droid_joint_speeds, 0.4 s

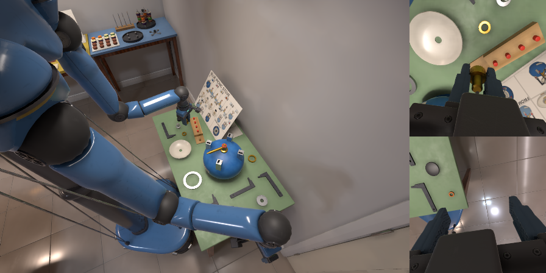R joints 39 17 98 0 -115 -39, 426 -493 328, 0 0 -100, 0 -100 0, 94. L joints 3 -1 93 -1 -92 121, 426 240 174, -1 2 -100, 82 57 0, 25. Torso joints 845. Base. Camera 257 -518 1046, 21 56 -80, 92 -40 -4

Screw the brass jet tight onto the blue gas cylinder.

[0.00, 0.00, 0.00, 0.00, 0.00, 0.00, 0.00, -0.55, 0.27, -0.01, 0.00, -0.27, 0.62, 0.85, 0.000, 0.000, 0.000, 0.000]
